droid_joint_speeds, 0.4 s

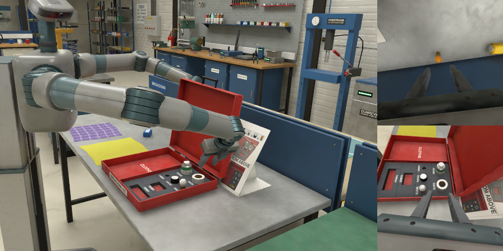R joints 93 45 -114 77 -38 63 -92, 653 -223 973, -15 64 -75, 97 23 0, 47. L joints 92 43 -111 74 -104 60 -118, 792 410 931, 34 15 -93, -39 92 0, 58. Torso joints 765. Base. Camera 377 -1387 1513, 16 94 -31, 99 -16 2

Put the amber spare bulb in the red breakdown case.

[0.00, 0.00, 0.00, 0.00, 0.00, 0.00, 0.00, 0.63, -0.07, -0.03, -0.01, -0.06, -0.02, -0.06, 0.01, 0.57, 0.000, 0.000, 0.000, 0.000]
